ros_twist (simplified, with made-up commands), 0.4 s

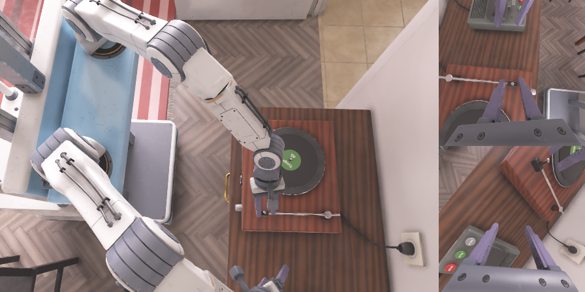R 765 -431 135, 37 28 -88, 70 53 47, 60. L 740 -262 147, 9 -47 -88, -98 -18 0, 30. Camera 619 -337 1045, -2 28 -96, 100 3 -1

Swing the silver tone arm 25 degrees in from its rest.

right_twist: {linear: {x: 0.000, y: 0.001, z: 0.000}, angular: {x: 0.00, y: 0.00, z: 0.00}}
right_gripper: {position: 0.060}
left_twist: {linear: {x: 0.001, y: 0.001, z: -0.047}, angular: {x: 0.00, y: 0.00, z: 0.00}}
left_gripper: {position: 0.023}
